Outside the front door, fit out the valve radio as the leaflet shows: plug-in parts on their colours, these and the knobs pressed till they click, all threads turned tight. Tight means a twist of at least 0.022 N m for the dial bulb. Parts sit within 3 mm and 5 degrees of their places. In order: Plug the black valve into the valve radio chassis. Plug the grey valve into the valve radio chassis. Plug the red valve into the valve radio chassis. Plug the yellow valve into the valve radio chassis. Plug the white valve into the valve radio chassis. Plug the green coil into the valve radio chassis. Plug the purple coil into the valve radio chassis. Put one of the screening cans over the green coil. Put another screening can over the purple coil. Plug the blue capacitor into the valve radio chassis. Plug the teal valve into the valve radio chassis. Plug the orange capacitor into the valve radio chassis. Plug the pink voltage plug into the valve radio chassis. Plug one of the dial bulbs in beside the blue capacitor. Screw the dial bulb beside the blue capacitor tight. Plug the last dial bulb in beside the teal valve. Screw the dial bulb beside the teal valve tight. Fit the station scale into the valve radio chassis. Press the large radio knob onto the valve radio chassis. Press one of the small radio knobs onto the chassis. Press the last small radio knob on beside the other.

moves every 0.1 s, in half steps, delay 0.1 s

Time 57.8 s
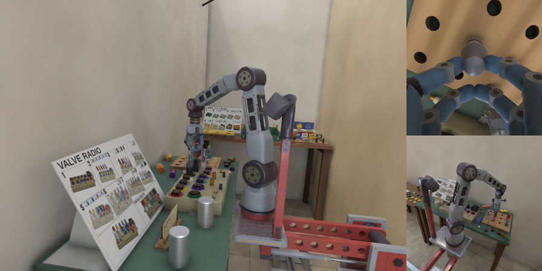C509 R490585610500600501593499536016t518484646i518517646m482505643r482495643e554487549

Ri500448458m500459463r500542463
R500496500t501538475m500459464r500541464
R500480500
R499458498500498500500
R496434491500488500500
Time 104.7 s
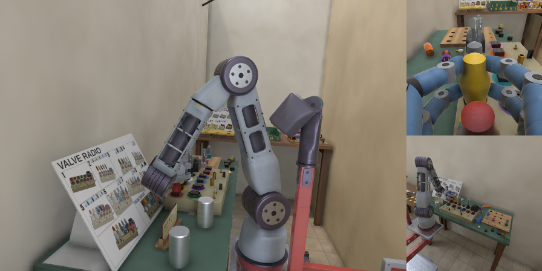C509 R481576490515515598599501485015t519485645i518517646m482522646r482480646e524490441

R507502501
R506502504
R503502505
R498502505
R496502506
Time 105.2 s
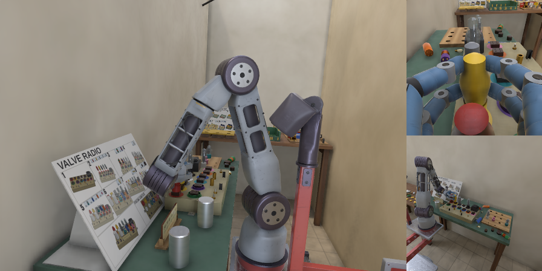C509 R482576491515515598599501485015t519485645i518517646m482522646r482480646e525489442

R495502503
R494500501
R495500498
R498500496
R503502496
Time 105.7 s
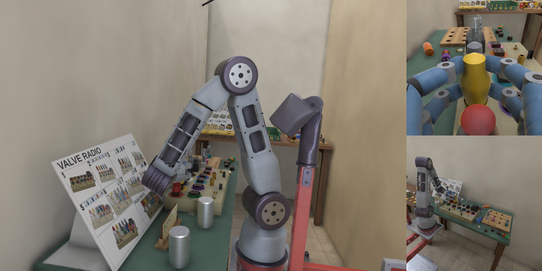C509 R481576491515515598599500484015t519485645i518517646m482522647r482480646e524490442

hold
R500504500
R500506500
R500506500
hold
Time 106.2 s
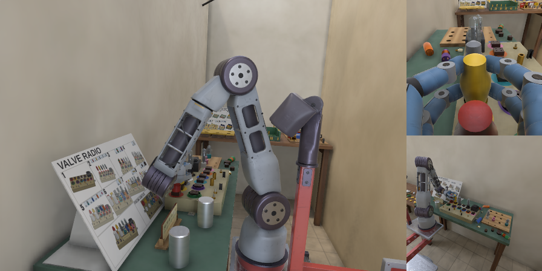C509 R481577491515515598599500485013t519486645i518516645m482522646r482480646e524490441

hold
R501498502500500500500
R500490500
R500488500
R497490499
hold
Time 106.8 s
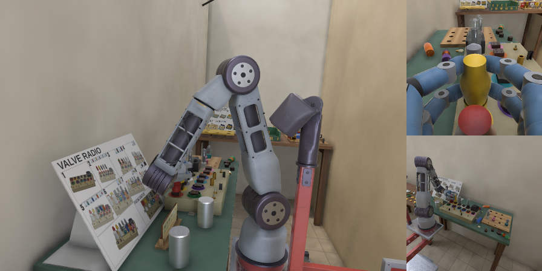C509 R481575491515516598599500485013t519486645i518516645m482522646r482480646e526489442

hold
hold
R501502502492500502500
R502506504486500502500
R503508505488500503500
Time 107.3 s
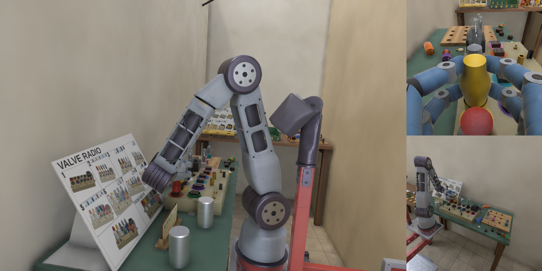C509 R481575491515520597599501485013t519486645i518516645m482522646r482480646e529488443

R501510502
R498506501
R496502500
R497502499t500528484i500459473
R500502496
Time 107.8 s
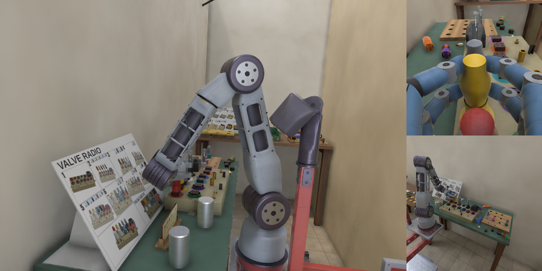C509 R481576491515522596599501485013t519486645i518516645m482522646r482480646e529488443

R502502495
R504502498t499528484i500459474m500453471
R505502502
R506502504
R503502505
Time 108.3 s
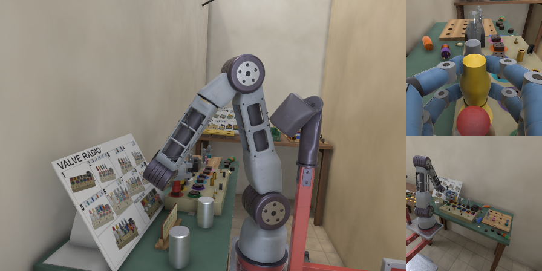C509 R482576491514522596599501485013t519486645i518515645m482522646r482480646e529488443

R499502507
R496502506
R495502503
R495502498
R496500497
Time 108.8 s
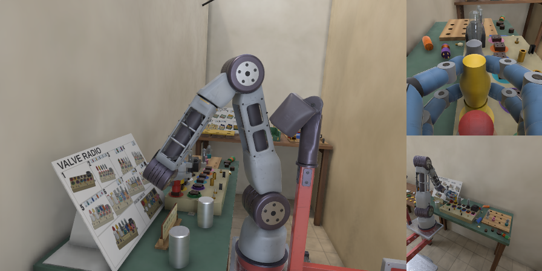C509 R481577492515523596599501485013t519486645i518515645m482522646r482480646e529488443

R499502498
R502502499500500500500
R502502499
R502504499
R500506500
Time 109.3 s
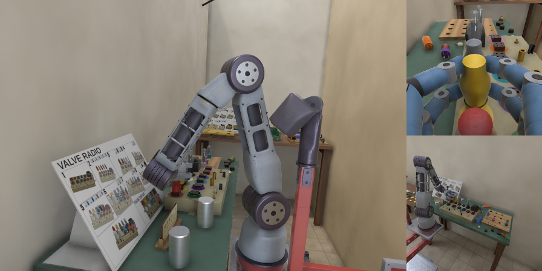C509 R481577491515522596599501485012t519486645i518515645m482522646r482480646e529488443

R500508500
hold
hold
R500500500
R500492500498502501500
R499492503496510502500
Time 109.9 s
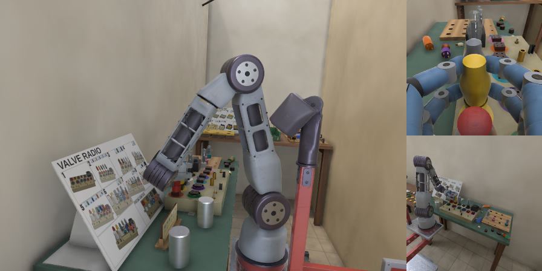C509 R481577491514523596599501485002t519491643i518509643m482522646r482480646e529488443

R500494504495518503500t500519488i500472480
R499500503495516503500m500454471
R500502500i500472481r500544473
R500506500t500518489m500454472
R500508500
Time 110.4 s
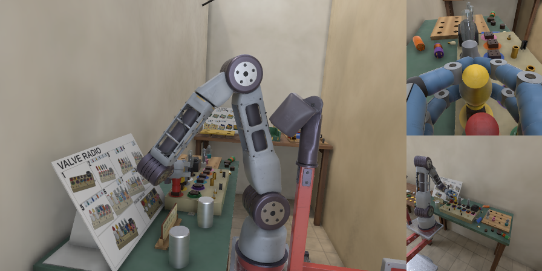C509 R481576492523526594597502476000t519495642i518504641m482521646r482480646e528489444

R500508500
R500508500
Rm500455472
Ri500473481r500544474
R500504500500500500500
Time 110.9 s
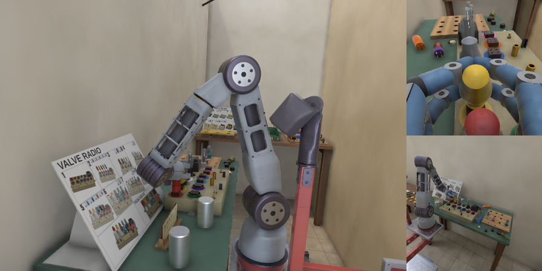C509 R481577491523526594597502476000t519495642i518504641m482521646r482481646e527489443

hold
R501506502
R501510502
R501516502
R499520503
R500520504m500456474
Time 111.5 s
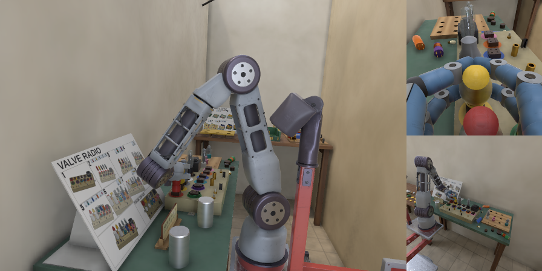C509 R481579491523526594597502476000t519495642i518504641m482520646r482481646e525489443

R500514504
hold
Rr500542475
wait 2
R501504502
R500500500t500513493i500479487m500463481r500536481
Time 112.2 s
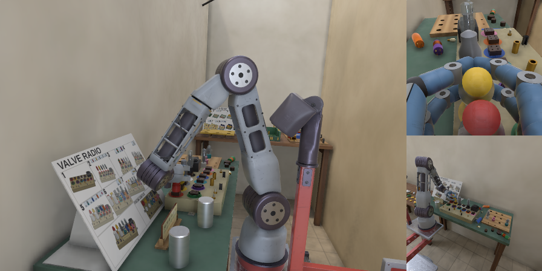C509 R481579491523526594597502476000t519495642i518504641m482520645r482482645e525489443

R500500500t500497500i500499498m500482493r500516493
Rt500481504i500519504m500503500r500495500
Rt500477504i500525505m500509501r500489501
Ri500522505m500510501r500488501
hold
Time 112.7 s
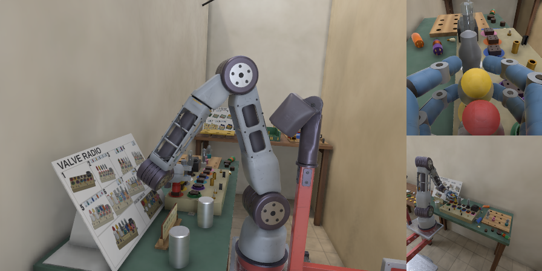C509 R481579491523526594597502476035t519473646i518525646m482527646r482473646e525489443

Rm500503501r500497501
Rm500499500
R498498496
R496492482r500501500
R491486467
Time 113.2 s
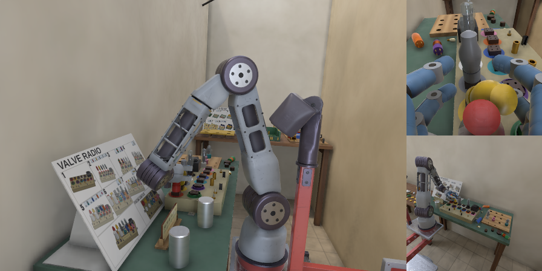C509 R481579490523526594597502476042t519471646i518528646m482530647r482470647e525489443

R489480459
R489482459
R494488474
hold
hold
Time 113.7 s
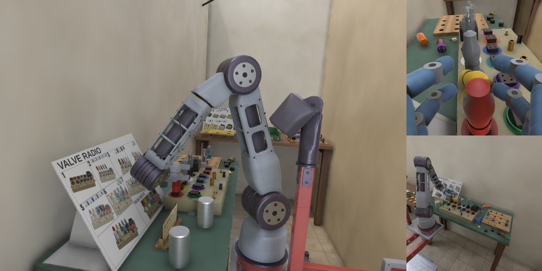C509 R479575482523526594597502476042t519471646i518528646m482529647r482470647e526489440

R500500500
R500498500
R500484500
R500466500t500498501i500503500m500502500r500498500
R500444500t500497501m500503500
R499430503i500503500
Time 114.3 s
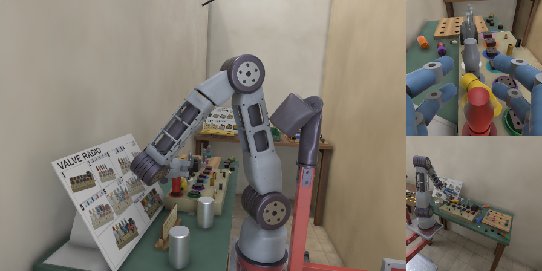C509 R479569482523526594597502476045t519469647i518530646m482530647r482469647e531488442

R501432515
R502446528501502502500
R502468528501516513500
R500486520501532526500
R497498512501544535500
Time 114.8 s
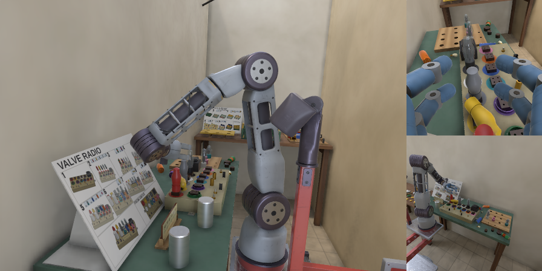C509 R480557487531529591593510465048t519468647i518532646m482532647r482469647e537486445

R497498512501550539500
R497498512502554541500
R497500512501556544500
R498500510501556544500
R498500510501556544500
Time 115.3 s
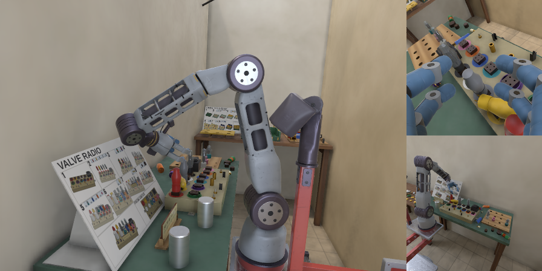C509 R480558490556545570558539429048t519468647i518532646m482532647r482469647e530488448

R499500512501554544500
R501500511500554542500
R502500508500556542500
R500502509501556544500
R501502511501554544500
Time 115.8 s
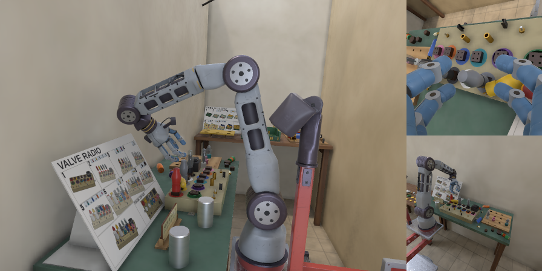C509 R480559491561568540499551414048t519468647i518532646m482532647r482469647e531488452

R502502508501554544500
R503504507501554544500
R503504505499554545500
R503504505499554545500
R504504505501556544500
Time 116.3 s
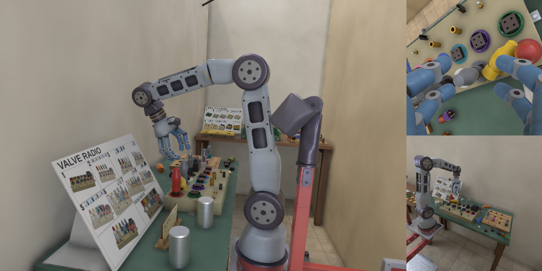C509 R480560492543589514442539429048t519468647i518532646m482532647r482469647e541486454

R504506505501556544500
R504506505500554542500
R505506502499550540500
R505506502499544536500
R503506501501536530500
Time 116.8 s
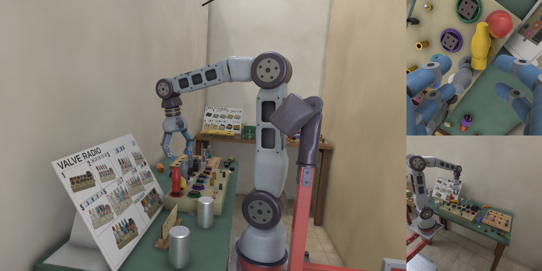C509 R480562493511599501407511465048t519468647i518532646m482532647r482469647e556485449

R503506501500528524500
R502504499500516513500
R501502502500506504500
hold
R500500500
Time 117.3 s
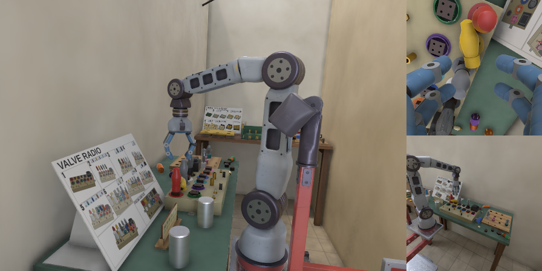C509 R480563493500600500403500478048t519468647i518532646m482532647r482469647e560485446

R501502497t500502500i500499500m500499500r500501500
R506518495503496501500
R513538494503492501500
R513558494503488501500
R507570497503488501500
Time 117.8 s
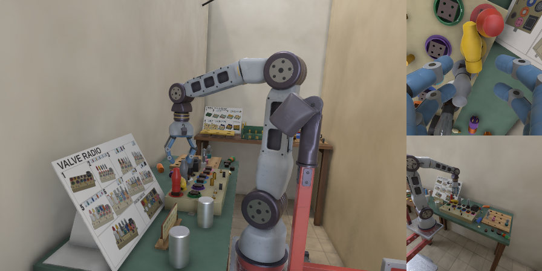C509 R482570492500600501404500473045t519470647i518531646m482531647r482469647e561485445

R504574498503492501500
R502574499
R500562500
R500546500t500503500i500499500m500498500r500502500
R500526500t500506500i500495500m500495500r500506500
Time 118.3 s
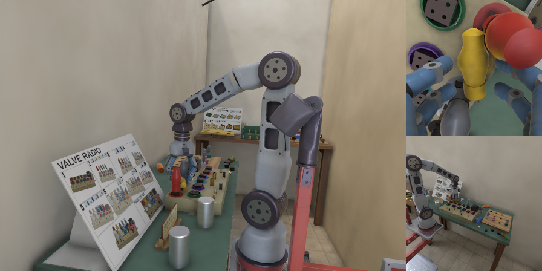C509 R482587492499600502405500469044t519470647i518531646m482531647r482470647e557485448

Rt500509500i500492500m500491500r500509500
R500502500t500506500i500489500m500489500r500511500
Rt500506500i500495500m500495500r500506500
Rt500502499i500499500m500499500r500502500
Rt500515495i500482494m500482494r500518493
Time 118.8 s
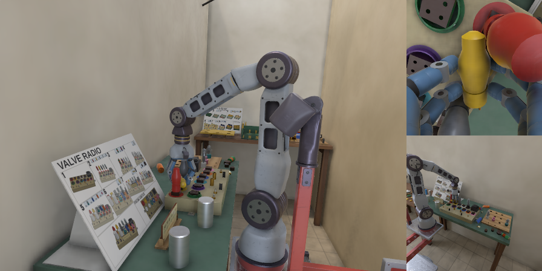C509 R482588492499600503405500469032t519477648i518525647m482524647r482478647e557485448

Rt500526488i500466484m500466483r500533483
Rt499531484i500458477m500458476r500540477
Rt499530485i500460478m500460477r500538478
Ri500460478m500460478
Rt500530484i500459477m500459476r500539477
Rt500531484i500458477m500458476
hold
R498496501500496500500i500457476m500457475r500540476
R499492503500490500500
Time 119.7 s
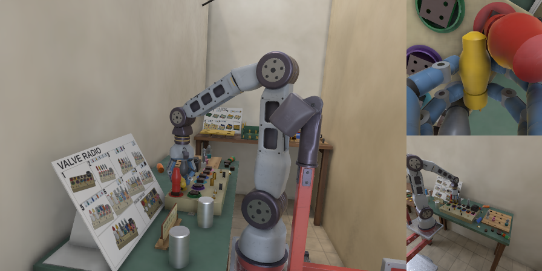C509 R482588492499600503405500469027t519480646i518523646m482521646r482481646e557485448

R499484503500488500500
R501476502500488500500
R498462501500492500500
R500448500500496500500
R500424500
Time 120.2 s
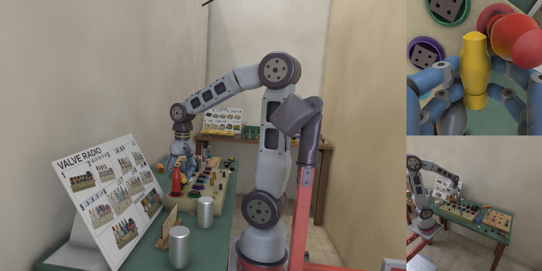C509 R482582492499600503408500461027t519480646i518523646m482521646r482481646e559485446

R501408502
R508412512
R516432525497502499500
R528456542484516494500
R537478556472532491500
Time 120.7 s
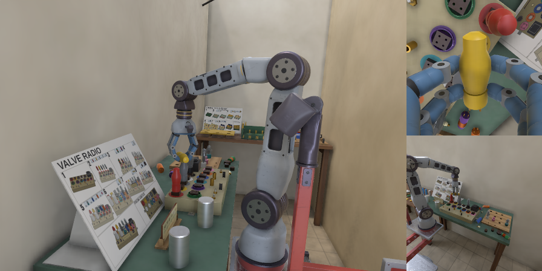C509 R485562495499600501408499462027t519480646i518523646m482521646r482481646e562485444

R540494561460544490500
R539502559454550491500
R537510556451552494500
R538512553451552499500
R536512549452550505500
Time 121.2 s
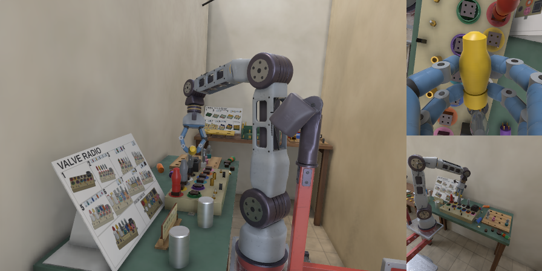C509 R494561509498593464400499502027t519480646i518523646m482521646r482481646e549485459

R535514547451550510500
R536516545453552513500
R536518543455552517500
R537518542457552522500
R537518542461552525500m500458475r500540477
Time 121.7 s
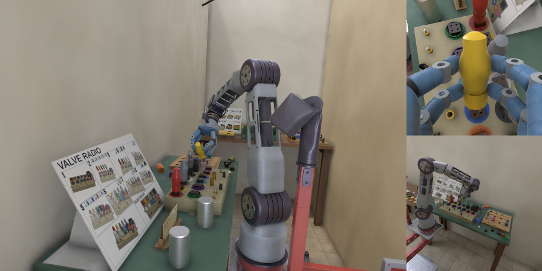C509 R502564520465569436412499547027t519480646i518523646m482521646r482481646e549489476

R537518542464552528500
R537518540466554531500
R539520541470554534500
R540522543473554537500
R541528545478554539500
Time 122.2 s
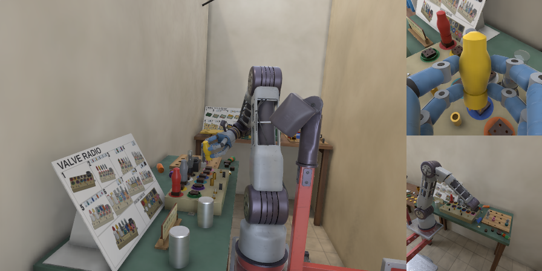C509 R511568531422534447444499583027t519480646i518523646m482521646r482481646e558493489

R542532547482552537500
R542542547490536525500
R536550545496518511500
R521550530
R508542512
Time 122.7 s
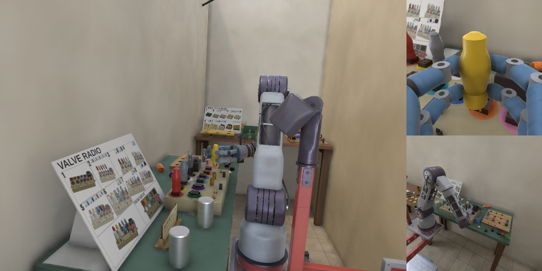C509 R520577544404510473473499596027t519480646i518523646m482521646r482481646e568500502

R500526500500500500500
hold
hold
R500500500
hold
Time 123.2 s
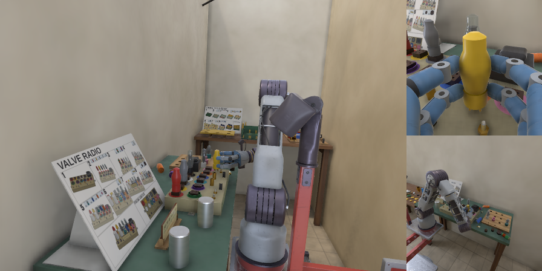C509 R521582544404509473473499596027t519480646i518523646m482521646r482481646e568502505

R500506500
R500512500
R500516500
R500514500502500499500
R500508500
hold
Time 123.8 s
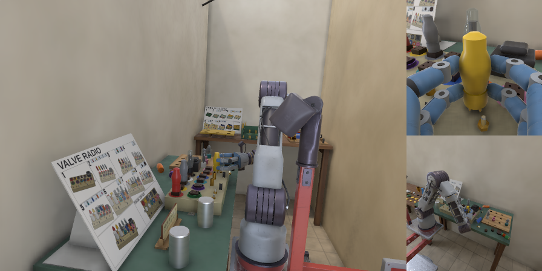C509 R521585544404510473473499596027t519480646i518523646m482521646r482481646e569503507

hold
R500502500
hold
R500504500
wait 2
R500502500t499516494i500476491m500476491r500522492
R500500500t499500500i500499500m500499500r500501500
Rt500499500i500501500m500501500r500499500
hold
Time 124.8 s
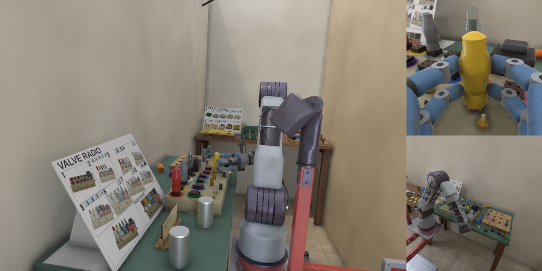C509 R521585544404510473473499596031t519478647i518525646m482523647r482479646e569503507

Rt500500499
Ri500500499m500500499r500500499
Rt500495500i500504500m500504500r500496500
R503498501t500491500i500508500m500508500r500490500
R520490506i500508500
R541480512502498499500t499502500i500499500m500498500r500500501
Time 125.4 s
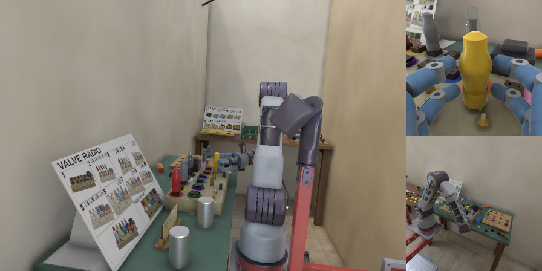C509 R522584545404510473473499596046t519470646i518531646m482530646r482471646e570503506

R552468517511488490500t499504500
R549460519523476478500m500496500
R527454516534464469500t500502500i500496500m500498500
R503454512539458462500t500503500i500496500m500496500r500505499
R486458507543454460500t500509498i500487497m500486497r500515496
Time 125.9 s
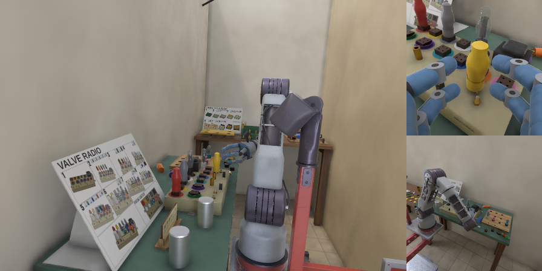C509 R531575548417536457450487586036t518475646i518526646m482525646r482475647e567498500

R478460506543454460500t500500501i500499501m500500501r500500499
R475464503543454460500t500498501i500501501m500503501r500496501
R474464501543454460500
R471466500545454459500r500496501
R469468499543456460500
